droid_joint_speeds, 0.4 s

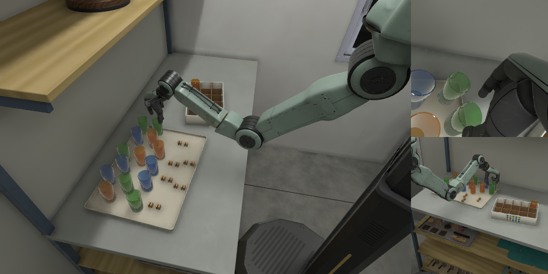R joints -20 35 82 -16 -82 24, 760 200 109, 2 0 -100, 99 -13 2, 36, tips 19 18 149, 19 95 150, 8 52 89, -13 48 79. Torso joints 632. Base. Camera -2 673 817, 50 -52 -69, -72 -70 1

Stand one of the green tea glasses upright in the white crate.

[0.00, -0.05, -0.10, -0.01, 0.14, 0.04, 0.73, 0.000, 0.012, 0.000, 0.000, -0.014, 0.000, 0.000, 0.000, 0.000, 0.000, 0.000, 0.000, 0.000, 0.000, 0.000, 0.000]
